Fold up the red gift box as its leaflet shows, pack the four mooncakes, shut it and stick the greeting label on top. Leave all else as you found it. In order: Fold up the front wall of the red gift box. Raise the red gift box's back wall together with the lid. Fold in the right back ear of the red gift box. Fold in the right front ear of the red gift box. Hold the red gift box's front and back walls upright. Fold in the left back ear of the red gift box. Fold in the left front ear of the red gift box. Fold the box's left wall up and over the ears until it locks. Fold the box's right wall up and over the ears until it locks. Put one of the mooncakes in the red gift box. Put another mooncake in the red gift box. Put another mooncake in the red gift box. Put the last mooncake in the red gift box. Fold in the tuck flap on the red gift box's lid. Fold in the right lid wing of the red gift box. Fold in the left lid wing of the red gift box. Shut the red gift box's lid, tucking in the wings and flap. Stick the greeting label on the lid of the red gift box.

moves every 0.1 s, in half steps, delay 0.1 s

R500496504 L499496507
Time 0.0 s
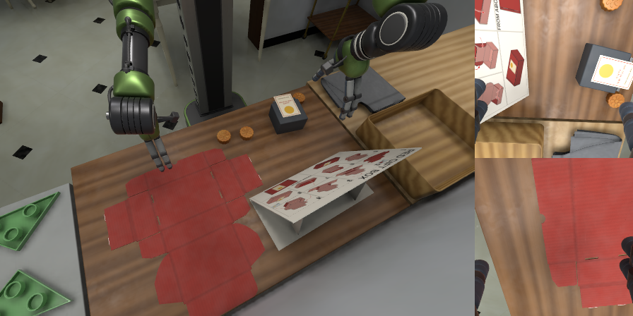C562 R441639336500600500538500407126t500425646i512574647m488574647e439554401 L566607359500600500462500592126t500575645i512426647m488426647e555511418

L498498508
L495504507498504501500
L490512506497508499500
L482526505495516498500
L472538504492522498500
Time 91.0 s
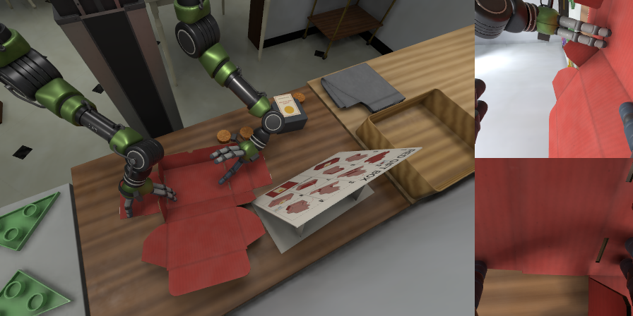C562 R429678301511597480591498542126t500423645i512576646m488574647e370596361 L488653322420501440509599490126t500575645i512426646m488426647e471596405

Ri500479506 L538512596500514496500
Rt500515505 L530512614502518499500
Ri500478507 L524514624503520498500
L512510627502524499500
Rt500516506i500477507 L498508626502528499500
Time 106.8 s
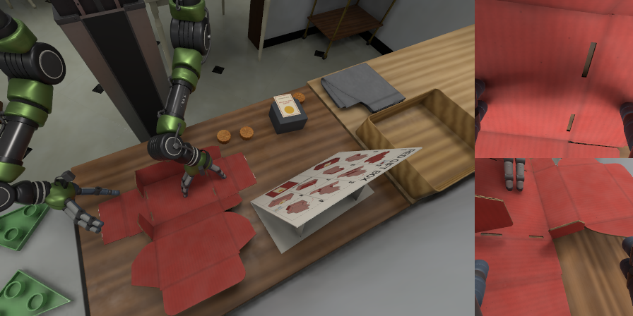C562 R404657293585550481514445418126t500425646i512574647m488574647e368595371 L472678320508597478591502541126t500576645i512425646m488426647e467596405

hold
Li500504502
R500504496
R499504494
hold
Li500505502
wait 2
Rt500479487i500513493m500498499
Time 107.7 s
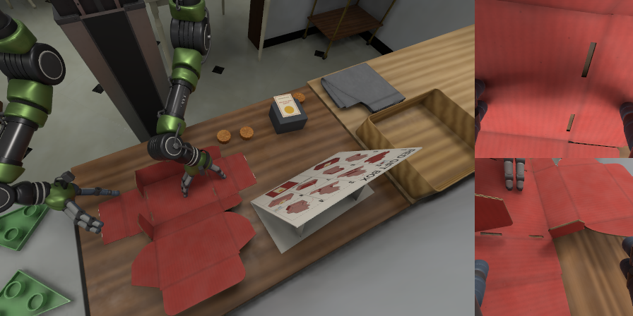C562 R404658293585550481514445418126t500425646i512574647m488574647e368596370 L473678320508597478591502541126t500576645i512425646m488426647e467596405

Rt500473482i500520489m500485504 Lt500481506
Rt500476483i500520489m500478506
Ri500517488m500478504 Li500506502
Ri500511491m500478503 Lt500480505
Rm500478501
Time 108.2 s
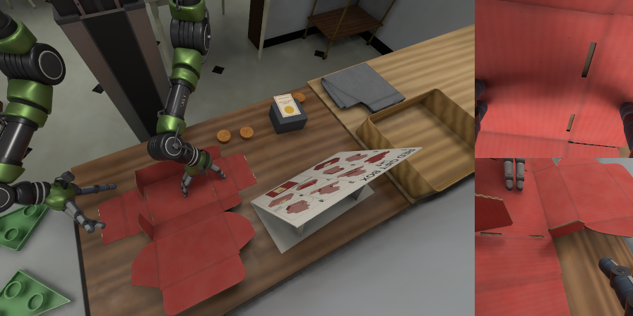C562 R404658293585550481514445418126t500397627i512598633m488551652e368596370 L473678320508597478591502541126t500576645i512425646m488426647e467596405

Ri500506494m500478499
Rm500478498 Lt500480506
Rm500479496 Li500507503
Ri500505495m500479495 Lt500480507
Rm500480493
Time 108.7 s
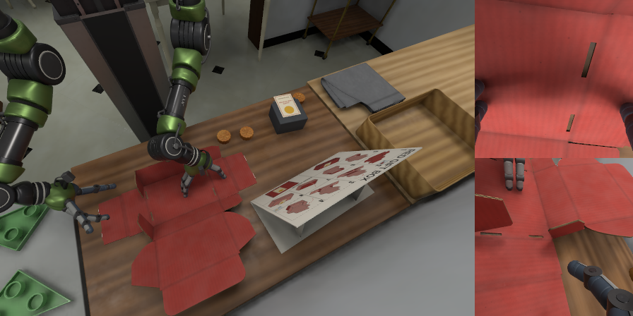C562 R404658293585550481514445418126t500396626i512600631m488518650e368596370 L473678320508597478591502541126t500576645i512425646m488426647e467596405

Rm500483493 Li500507504
Rm500488493 Li500507504
Rm500492494
R502504495503500501500m500494494 Lt500479507i500508503
R508518491514494504500m500495494
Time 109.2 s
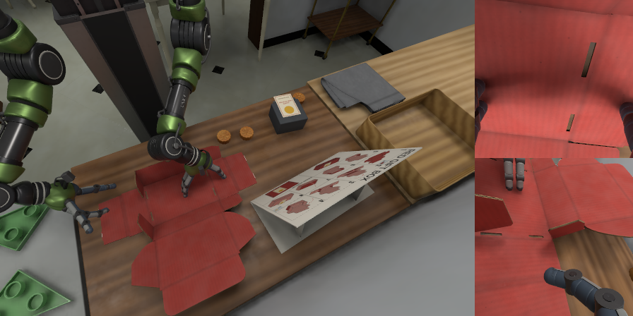C562 R404658293585550481514445418126t500396626i512601631m488496640e368596370 L473678320508597478591502541126t500575645i512425647m488426647e467596405

R519532485526488506500m500496494
R530544481537482509500m500496494
R537550479541480511500m500497495
R546554483539480512500
R556556489537482513500
